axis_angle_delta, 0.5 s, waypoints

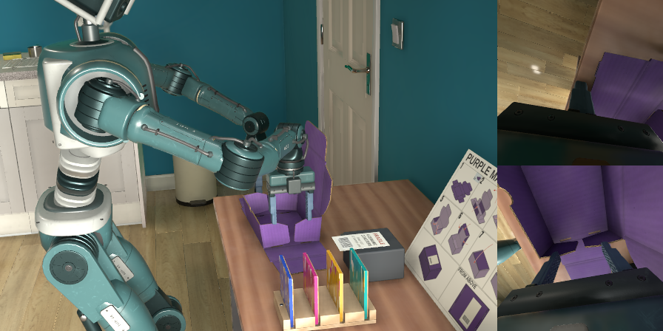R 465 -93 842, -1 0 -100, 100 3 -1, 78. L 444 289 772, -1 0 -100, 6 -100 0, 0. Base. Camera 152 -1653 1520, 13 94 -32, 99 -15 -5

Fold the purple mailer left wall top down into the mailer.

right position: -0.1 0.0 -0.4; rotation: -0.17 0.98 -0.02 0.6; gripper: 8.1
left position: 0.1 -0.1 -0.4; rotation: -0.68 -0.67 -0.29 0.3; gripper: 0.0
base: 0.1 0.0 0.0
